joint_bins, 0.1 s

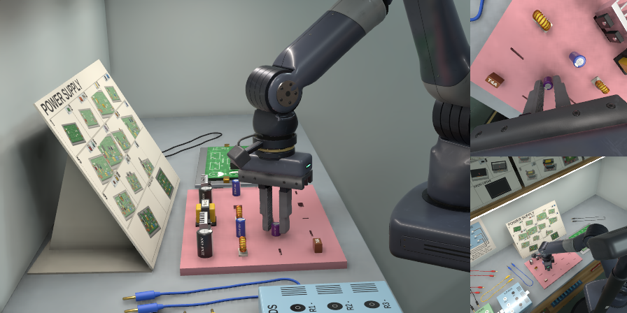R joints -62 36 87 0 57 -32, 272 403 32, 0 0 -100, 100 7 0, 19. Torso joints 455. Camera -205 1293 453, 50 -81 -29, -85 -52 -3

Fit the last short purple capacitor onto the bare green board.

128 128 128 128 128 128 0 128
